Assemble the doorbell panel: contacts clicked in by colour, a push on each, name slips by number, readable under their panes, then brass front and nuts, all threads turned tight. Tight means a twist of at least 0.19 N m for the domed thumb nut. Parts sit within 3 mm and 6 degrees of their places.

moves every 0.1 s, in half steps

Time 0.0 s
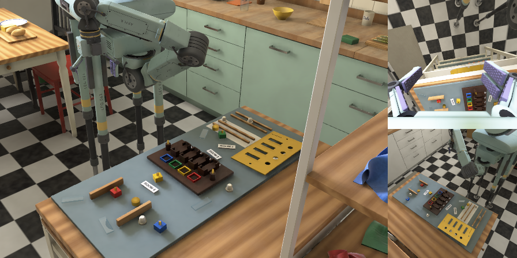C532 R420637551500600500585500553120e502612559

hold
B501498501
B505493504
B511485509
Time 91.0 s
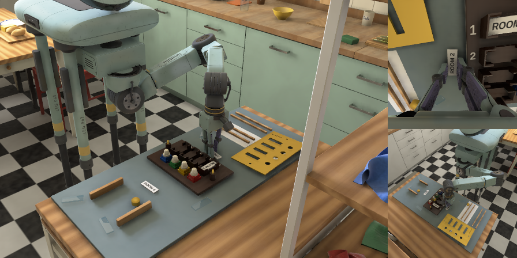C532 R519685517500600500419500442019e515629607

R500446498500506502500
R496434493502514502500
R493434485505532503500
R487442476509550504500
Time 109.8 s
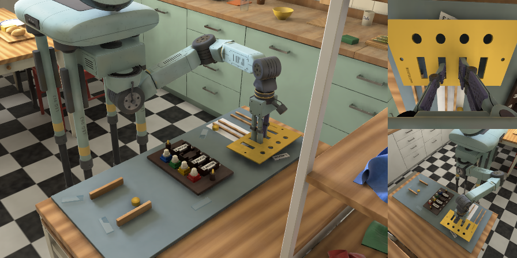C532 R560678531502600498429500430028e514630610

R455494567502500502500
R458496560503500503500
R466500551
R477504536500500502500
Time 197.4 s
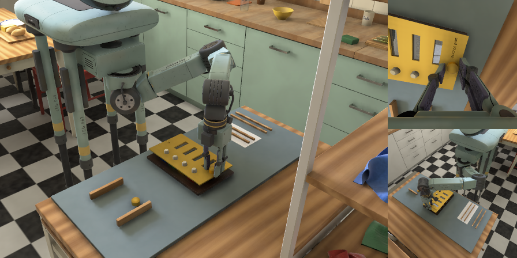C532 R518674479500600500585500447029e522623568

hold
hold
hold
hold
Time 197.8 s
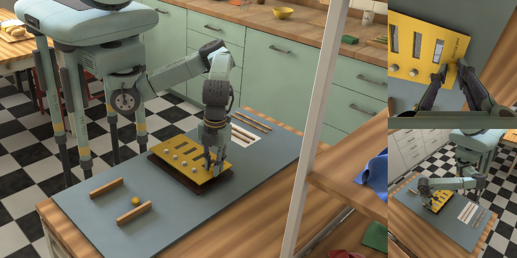C532 R518674479500600500585500448023e521622569

R502500500
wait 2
R502500500500548500500
R502500500500596500500
R502500500500616500500e519544494
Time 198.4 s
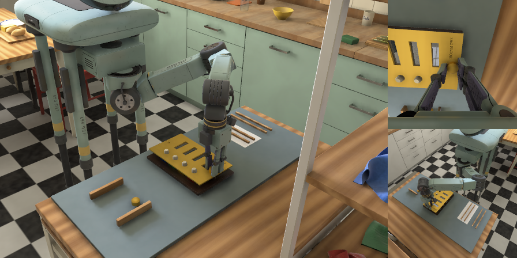C532 R518674479500600500564500423023e523625568

R502500500500616500500
R502500500500614502500
R500500500500616502500
R500500500500616500500
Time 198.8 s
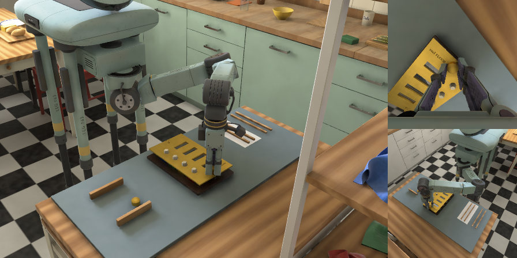C532 R518674479500600500484500401023e526633567

R500500500500616500500e502508500
R500500500500614500500
R500500500500614500500e498494502
R500500500500618502500e500498500
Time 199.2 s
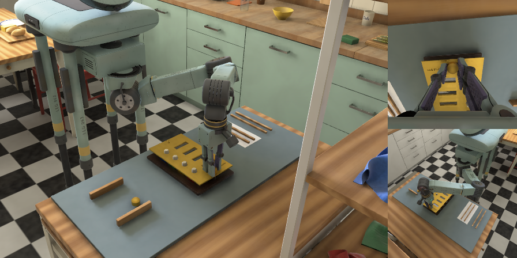C532 R518674479500600500415500447023e526634566

R500500500500616502500e500500500
R500500500500614502500e498496502
R500500500500616502500
R500500500500616502500e500500500
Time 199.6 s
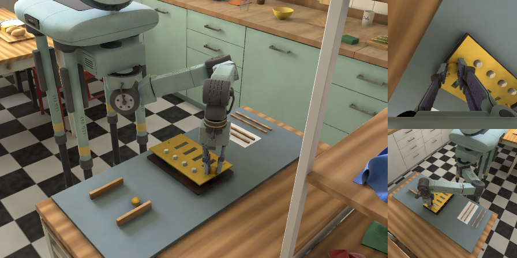C532 R518674479500600500404500528023e526635566

R500500500502616500500
R500500502502618500500e500498500
R500500502502616502500e498494502
R500500502502614502500
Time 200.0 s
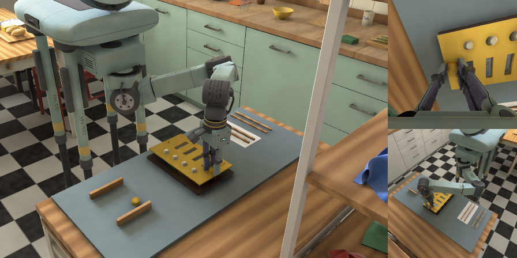C532 R518675479500600500458500591023e526634566

R500500502502616502500e498496500
R500500502502616500500
R500500502502614500500e502504498
R500500502502614500500e498494500
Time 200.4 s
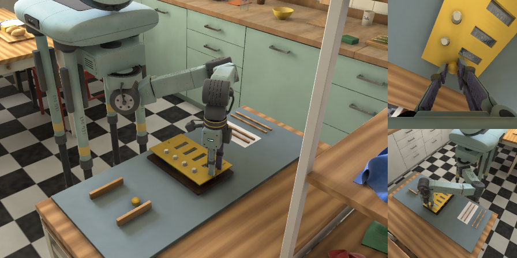C532 R518675479500600500541500591023e527635566

R500500502502616500500
R502500502502618500500e503512495
R502500502502608500500e498494500
R502500502502570500500
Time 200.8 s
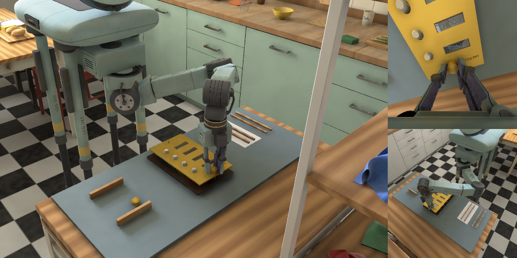C532 R518675479500600500595500531023e527636566

hold
R502500500500504498500
hold
hold
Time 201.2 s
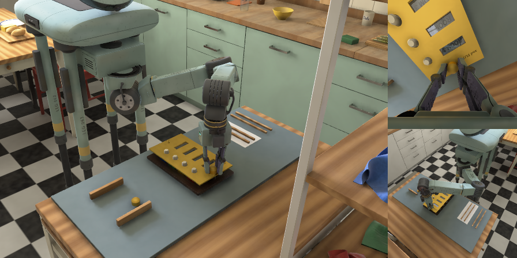C532 R518675479500600500598500520023e526635566

R502500500500498498510
R502500502500498500508
hold
hold
